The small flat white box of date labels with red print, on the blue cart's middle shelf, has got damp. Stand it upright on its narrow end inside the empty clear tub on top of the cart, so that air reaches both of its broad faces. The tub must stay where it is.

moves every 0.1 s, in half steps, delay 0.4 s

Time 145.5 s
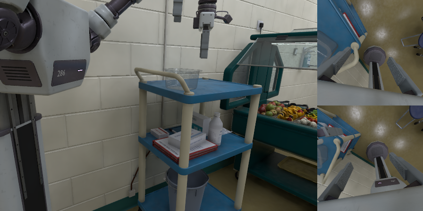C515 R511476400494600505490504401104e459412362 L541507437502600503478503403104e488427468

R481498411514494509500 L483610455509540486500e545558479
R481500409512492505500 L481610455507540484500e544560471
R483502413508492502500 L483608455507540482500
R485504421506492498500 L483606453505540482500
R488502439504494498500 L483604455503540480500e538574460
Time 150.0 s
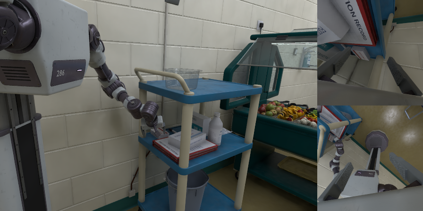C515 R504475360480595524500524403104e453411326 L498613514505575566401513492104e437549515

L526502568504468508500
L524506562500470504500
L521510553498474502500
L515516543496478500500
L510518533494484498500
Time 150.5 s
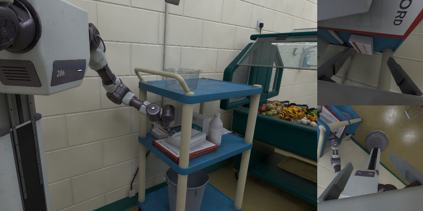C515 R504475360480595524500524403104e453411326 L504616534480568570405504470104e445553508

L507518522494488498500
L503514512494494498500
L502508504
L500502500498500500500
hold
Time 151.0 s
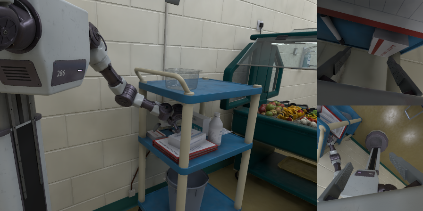C515 R504475360480595524500524403104e453411326 L508620546465570562413501451104e457555500

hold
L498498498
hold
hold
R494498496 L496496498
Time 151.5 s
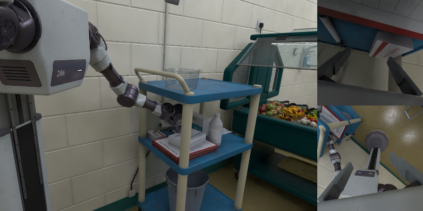C515 R504475360480595524500524403104e453411326 L509621548464572560414500449104e460554498

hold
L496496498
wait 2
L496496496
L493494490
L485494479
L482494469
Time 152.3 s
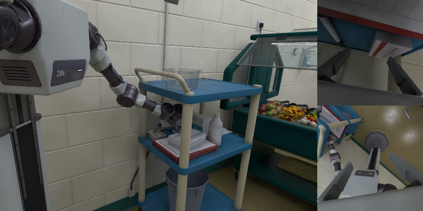C515 R504475360480595524500524403104e453411326 L508621547464572560414500449104e459555499

L480494463
L482494463
L482496465500498500500
L488496473
L491500483
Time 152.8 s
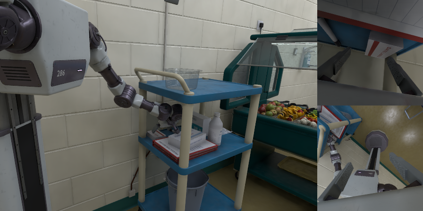C515 R504475360480595524500524403104e453411326 L505620542465572560414500449104e455556500

L492508494
L492518502
L492526508
L491530510
L494526508
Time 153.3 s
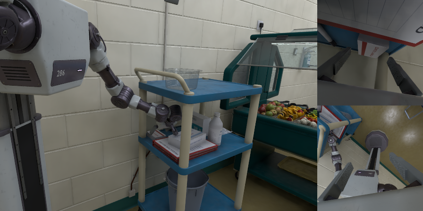C515 R504475360480595524500524403104e453411326 L503620537464572560414500449104e453557500

L496520506
L496510502
hold
hold
L498498500500500498474
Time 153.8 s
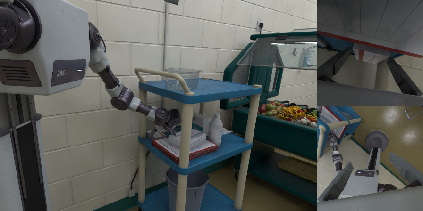C515 R504475360480595524500524403104e453411326 L501628539464572560414500449104e453559497

hold
L500496498500500500500
L500496498
hold
hold
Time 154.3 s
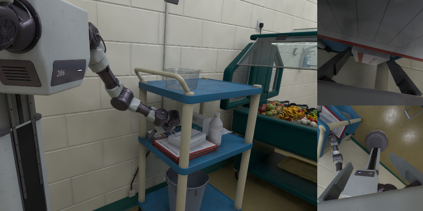C515 R504475360480595524500524403104e453411326 L501628539464572560414500448098e453559497

hold
hold
L500494500500502498500
L502488502500504498500
L510482505500508496500
L518478507502512494500
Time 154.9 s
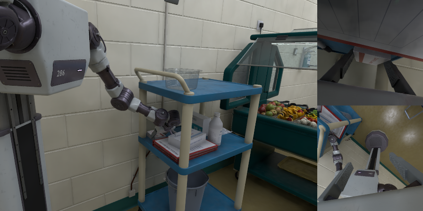C515 R504475360480595524500524403104e453411326 L501628539464572560414500449079e453559497

L521472511505516486500
L523466513509516479500
L515466511510514469500
L510468507510512463500
L498472500506508458500
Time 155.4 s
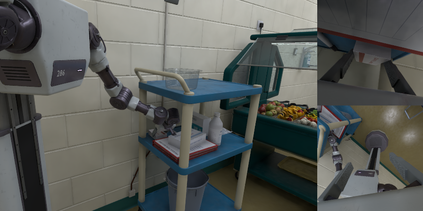C515 R504475360480595524500524403104e453411326 L505624540473573563410505456079e450558500

L494476496504504458500e448490525
L492482494502500466500e461492518
L492488492501500476500e473494510
L496492496501500488500
L496496498
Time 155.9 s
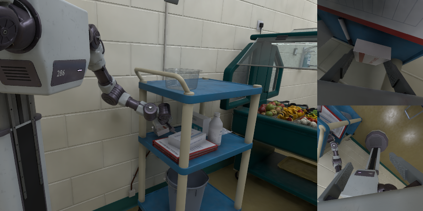C515 R504475360480595524500524403104e453411326 L507618542499572569413533465079e438555508

hold
hold
hold
L496494496499500490500
L492490492497498480500
L487486483492496465500
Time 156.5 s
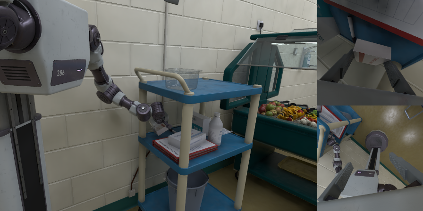C515 R504475360480595524500524403104e453411326 L506616541510571569418545465079e432554511

L487478475489492453500
L486470465483488441500
L486462459480484433500
L483456457482484431500e409522455
L479448453486484429500
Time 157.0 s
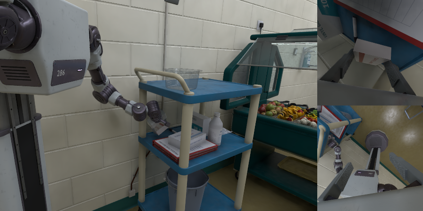C515 R504475360480595524500524403104e453411326 L504614538523571566431560460079e422554510

L473440450494488436500
L467434450503494442500
L461430450515498451500
L455426451524498459500
L451422451532498466500e439518408
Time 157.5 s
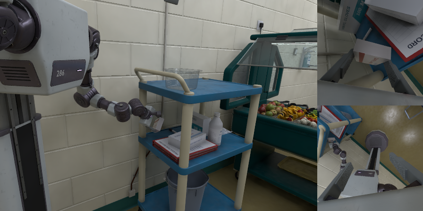C515 R504475360480595524500524403104e453411326 L501604528551560562474579445079e404558503

L449420453536496472500e442516398
L447418455538492474500e444512389
L446416457541488476500e456508393
L446414461545486481500e468504404
L448410463549484483500e475502406
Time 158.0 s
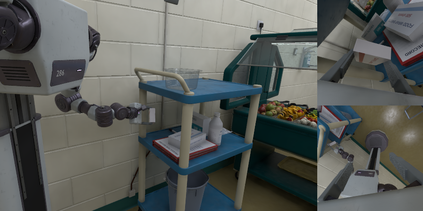C515 R504475360480595524500524403104e453411326 L490586517567527570507591458079e388561487

L454406467551482485500e487502423
L460400468555480487500
L468394470559478489500
L472388470561476490500e520512463
L480384473559474487500e530518472
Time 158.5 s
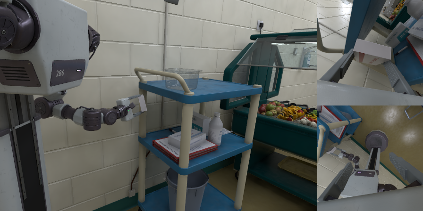C515 R504475359480595524500524403104e453411326 L477565507559488580526596496079e377562462

L484380471555472483500
L494380474546472475500
L501380478534472468500
L509386483518474461500
L513396485506478458500
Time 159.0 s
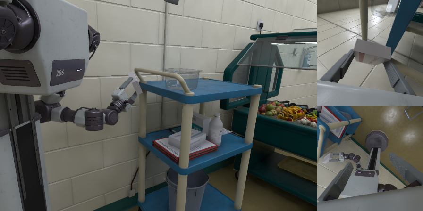C515 R504475359480595524500524403104e453411326 L469534500537441571530580551079e381565451

L515406489494482458500
L515414491487484457500
L516424495480488459500
L520432499478492459500e667490458
L524438505476496461500e665474460
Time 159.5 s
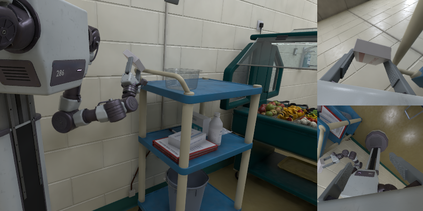C515 R504475359480595524500524403104e453411326 L471510496504425566538562569079e402574450

L527442510476500461500
L531444514478502459500
L535446520483502457500
L539448524491500455500
L542452531499496454500
